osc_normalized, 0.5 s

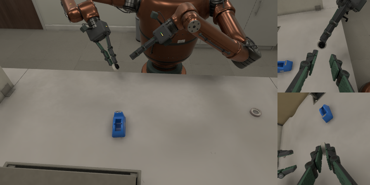R 515 -305 910, 61 46 -64, 6 -84 -54, 12. L 513 -189 950, 10 -76 -64, -93 16 -34, 36. Camera 1214 -128 1405, -70 -5 -71, -6 100 -1

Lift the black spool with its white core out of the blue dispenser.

[-0.061, -0.016, 0.020, 0.044, 0.016, 0.005, 0.90, -0.012, -0.192, -0.095, -0.077, -0.034, -0.089, 0.48]
